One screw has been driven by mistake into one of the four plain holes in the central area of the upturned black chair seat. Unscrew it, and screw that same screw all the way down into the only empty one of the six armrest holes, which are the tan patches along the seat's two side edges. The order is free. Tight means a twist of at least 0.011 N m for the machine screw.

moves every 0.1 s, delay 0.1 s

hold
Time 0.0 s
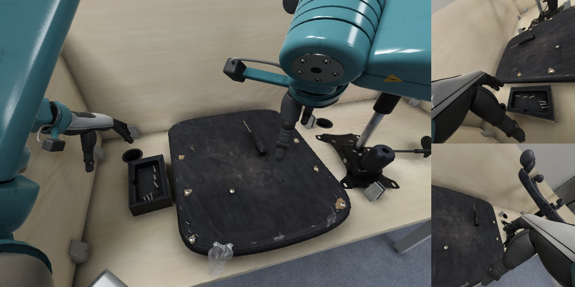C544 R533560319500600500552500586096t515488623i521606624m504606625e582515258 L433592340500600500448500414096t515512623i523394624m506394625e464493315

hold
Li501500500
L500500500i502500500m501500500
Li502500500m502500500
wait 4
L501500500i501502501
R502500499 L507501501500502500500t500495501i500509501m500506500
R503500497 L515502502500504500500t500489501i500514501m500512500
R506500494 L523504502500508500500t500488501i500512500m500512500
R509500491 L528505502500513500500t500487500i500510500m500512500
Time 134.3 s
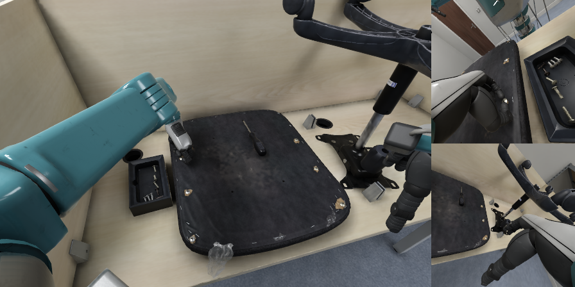C544 R562560290500600500552500586096t515488623i521606624m504606625e612517231 L471630368500600500420500560005t517468606i519441606m506456567e469547328

L499500501500443500500
L498501500500443500500i499498501
L498501500499444500500
L498502500499444500500
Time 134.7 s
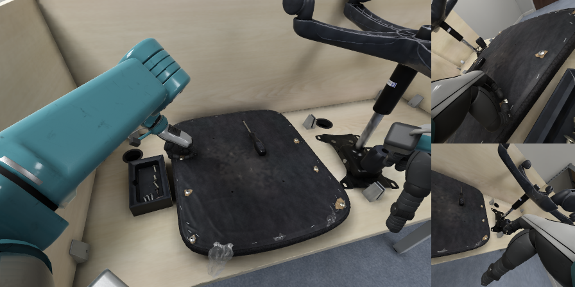C544 R562560290500600500552500586096t515488623i521606624m504606625e612517231 L471630369501600500402501480006t517468606i518439607m506456567e476534326

L498502500500443500500
L498502499500443500500t501500499
L498502498500444500500i500500501
L498502498499444501500
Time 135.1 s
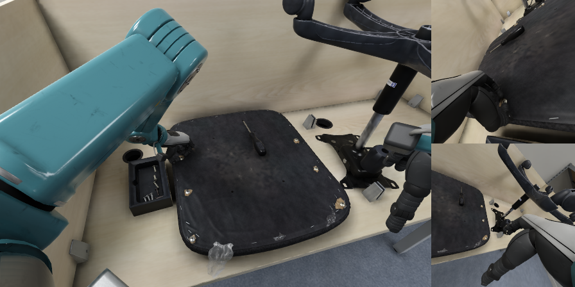C544 R562560290500600500552500586096t515488623i521606624m504606625e612517231 L471630368501600500450501414006t518468605i518439607m506456567e484525321

L498502499499447501500t500498501i500502501m500501507e538501474
L499502499500466500500t500496501i500504501
Li500504501m500500506
Lt500497500i500500501
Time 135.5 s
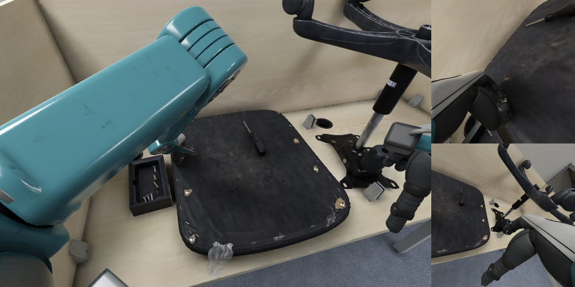C544 R562560290500600500552500586096t515488623i521606624m504606625e612517231 L470630368501600500499500400001t518465606i518442608m506457573e494525313

L500503500500501501500t500501500i500501500
Lt500499499i500503499m500500499
L500503501500505501500i501504498m500500497
L500503501500525501500t500498499e480498515
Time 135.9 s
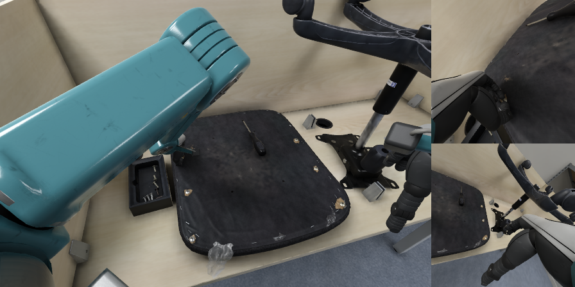C544 R562560290500600500552500586096t515488623i521606624m504606625e612517231 L470630368501600501497501400001t518465606i518442607m506456573e495525313

L501503502500547501500m500500497
L502503502500559500500t500498499m500500497
L502503501500562500500m500500497e467516522
L502503500500562500500m500500497
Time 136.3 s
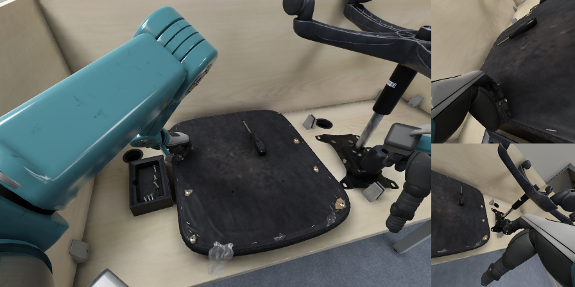C544 R562560290500600500552500586096t515488623i521606624m504606625e613517231 L470630369500600501430500429001t518465605i519443607m506456569e482527323

L502502500500561500500
L502502500500561500500
L502502499500562500500
L502503499500562500500
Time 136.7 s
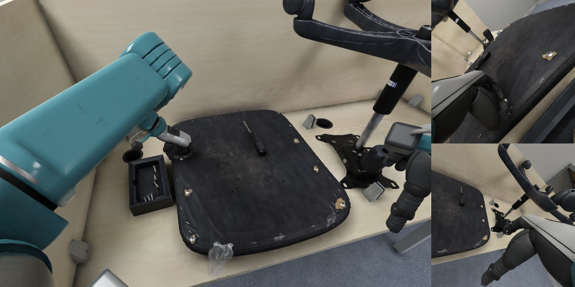C544 R562560290500600500552500586096t515488623i521606624m504606625e612517231 L471630369500600501400500508001t518465605i519443607m506456567e473538327

L501503498500561500500
L501503498500561501500i500502500
L500503498500557501500
L500503498500537500500
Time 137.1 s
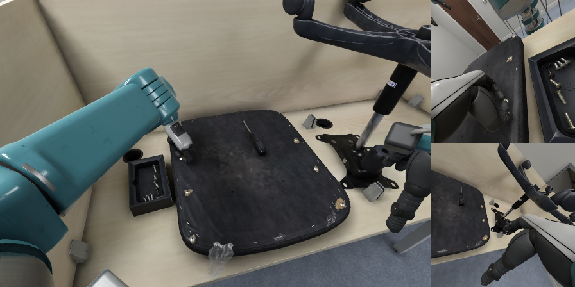C544 R562560290500600500552500586096t515488623i521606624m504606625e612517231 L472630368500600501440500580001t519465605i519443607m506456567e467552328

L499503499499515500500
L499503499
hold
hold
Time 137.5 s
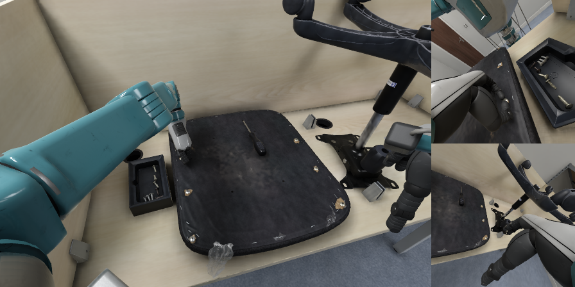C544 R562560290500600500552500586096t515488623i521606624m504606625e612517231 L472630368501600500450500587001t519465605i519443607m506456567e464554328

L500500500500500500500
hold
hold
hold
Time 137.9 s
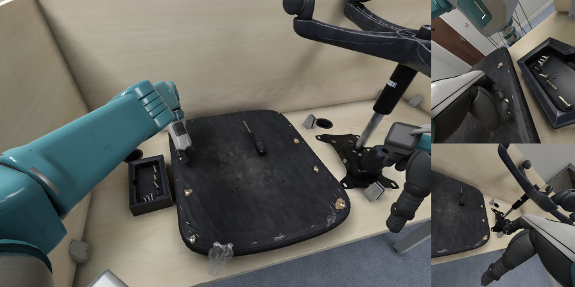C544 R562560290500600500552500586096t515488623i521606624m504606625e612517231 L472630368501600500449500586000t519465606i519443607m506456567e465554328

L500500500500500500500
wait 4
L500501500t499499500i500501500
L499502499500500501500t500501500i500499500
L499502499500497501500
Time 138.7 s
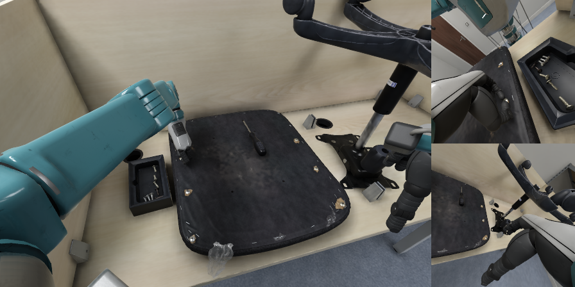C544 R562560290500600500552500586096t515488623i521606624m504606625e612517231 L472630368501600501448500586001t519465606i519443607m506456567e466553328

L499502499499492501500t500502500i500498500
L499501500499474500500t500503500i499497500
L499501501499455500500i499496501
L499501501500446500500i499496501
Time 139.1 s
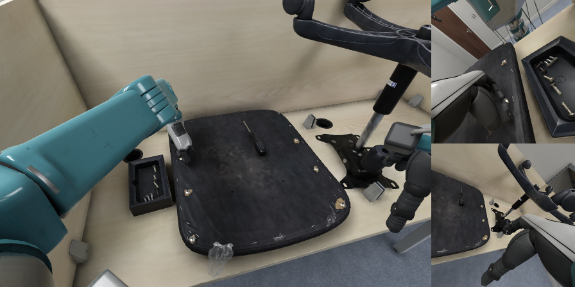C544 R562560290500600500552500586096t515488623i521606624m504606625e612517231 L472630368501600500426500568004t519468606i519442607m506456567e469547328

L498501500500444500500i500497501
L497501500499443500500i500497501
L497501500499443500500
L497501500500444500500
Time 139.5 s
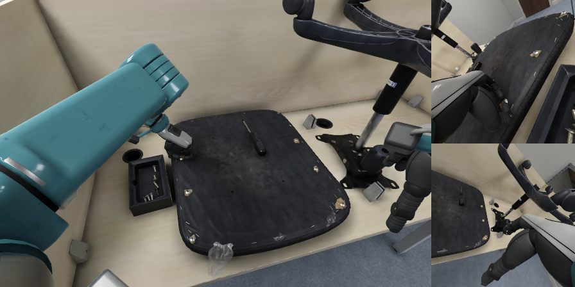C544 R562560290500600500552500586096t515488623i521606624m504606625e612517231 L471630369501600500400501490006t519469606i518439607m506456567e476534326

L498502499500444500500
L498502499499443500500
L497502499499443501500i499499501e522481485
L497502499499443501500i499500502e532492479
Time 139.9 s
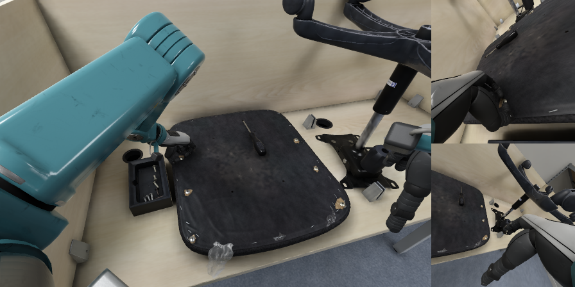C544 R562560290500600500552500586096t515488623i521606624m504606625e612517231 L471630369501600500441501419006t519469605i519438607m506456567e484525321

L498502498500447501500t499498501i500501502m500500507e540502473
L499502499500467501500t499496501i500504501
L500503500500488500500t499496501i500504501
L499503501t499496500i500505500
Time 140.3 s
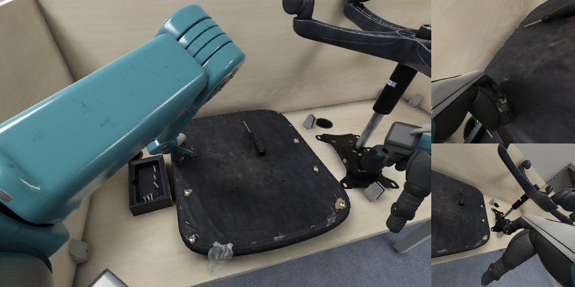C544 R562560290500600500552500586096t515488623i521606624m504606625e612517231 L470630368501600500498500400002t518466606i518441608m506457573e494524314

Li500502500
L500503500t500501499i500501499
Lt501499498i501503498m500500498
Lm500500497
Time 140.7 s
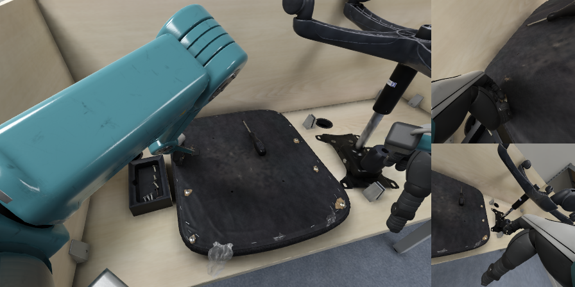C544 R562560290500600500552500586096t515488623i521606624m504606625e612517231 L470630368501600501499501400001t518465606i518442607m506456574e494524314

L500503500500505501500t500498499m500500497
L501503501500525501500i500504499m500500497e483500513
L502503502500547501500m500500497
L502503502500559500500m500500497e464509525
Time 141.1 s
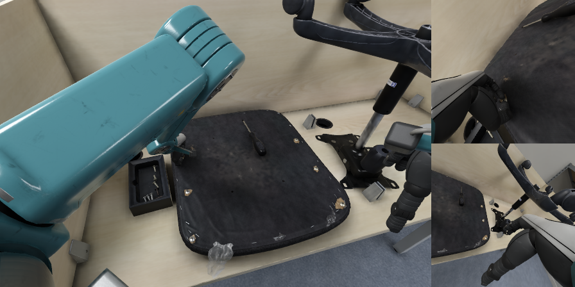C544 R562560290500600500552500586096t515488623i521606624m504606625e612517231 L470630368500600501477501403000t518465605i519443607m507456570e488525318

L502503501500562500500
L502503500500562500500
L502503500500562500500
L502503499500561500500
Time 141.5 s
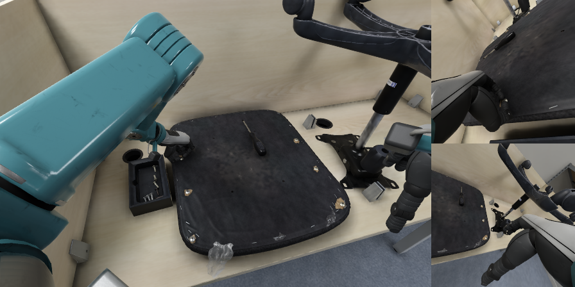C544 R562560290500600500552500586096t515488623i521606624m504606625e612517231 L471630369501600501411501455001t518465606i519444607m507456568e477532326

L502503499500561501500
L501503498500562501500
L501503498500562501500
L500503498500561501500
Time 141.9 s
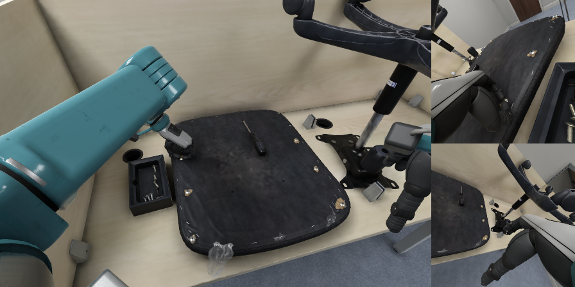C544 R562560290500600500552500586096t515488623i521606624m504606625e612517231 L472630369501600500408501540001t519466606i519444607m507456567e470545328

L500503498500557500500
L499503498500537500500
L498503498500515501500
L498503499500504501500
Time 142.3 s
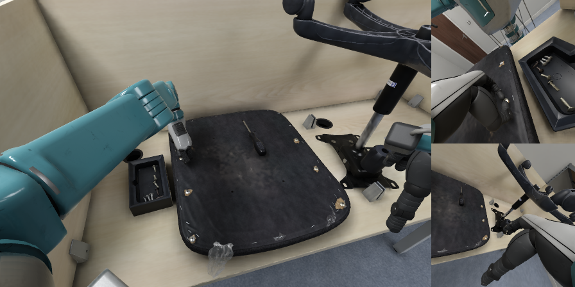C544 R562560290500600500552500586096t515488623i521606624m504606625e612517231 L472630368501600500450500586001t519466606i519444607m507456567e465554328

hold
L498503499
hold
hold
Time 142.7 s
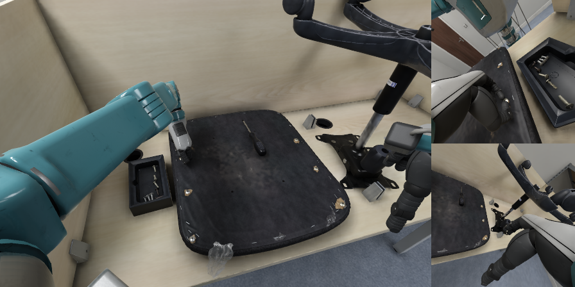C544 R562560290500600500552500586096t515488623i521606624m504606625e612517231 L472630368501600500450500587001t519466606i519444607m507456567e465554328

L500500500500500500500
hold
hold
Lt498498499
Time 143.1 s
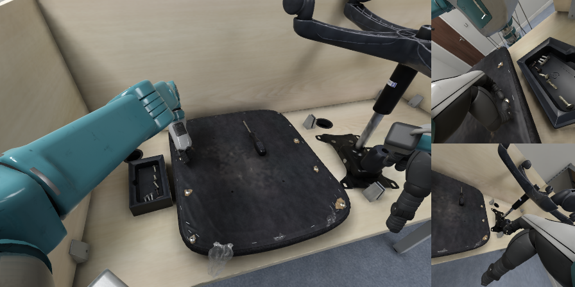C544 R562560290500600500552500586096t515488623i521606624m504606625e612517231 L472630368501600501450500586001t519466606i519444607m507456567e465554328

L500500500500500500500
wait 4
Lt499499500i500501500
Lt500501500i500499500
hold
